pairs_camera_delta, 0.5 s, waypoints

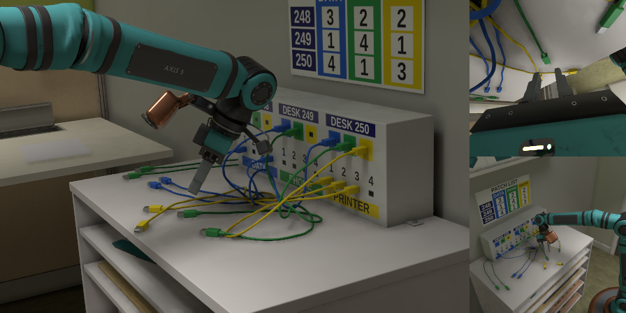R -75 55 1369, -45 86 25, -8 24 -97, 28. Camera 436, -6 -97 -24

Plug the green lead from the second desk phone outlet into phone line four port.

position x=-6 y=+45 z=+13 rotation rx=+0.1 ry=-0.7 rz=+2.3
